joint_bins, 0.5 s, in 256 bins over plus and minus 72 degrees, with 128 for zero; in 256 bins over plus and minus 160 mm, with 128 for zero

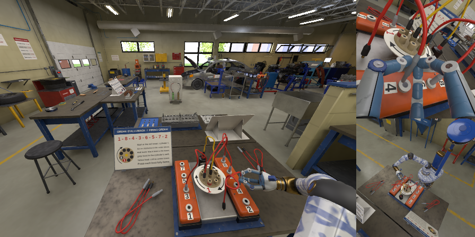R joints 36 53 4 84 59 100 -51, 523 -51 174, 6 98 -17, 100 -7 -2, 6, tips 0 -15 145, 8 6 142, -3 7 141. Torso joints 558. Base. Camera 29 174 752, 86 22 -46, 25 -97 0

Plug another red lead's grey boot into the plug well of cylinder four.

126 132 129 124 129 127 129 13 128 128 128 128 128 128 128 128 128 128 128 128 128
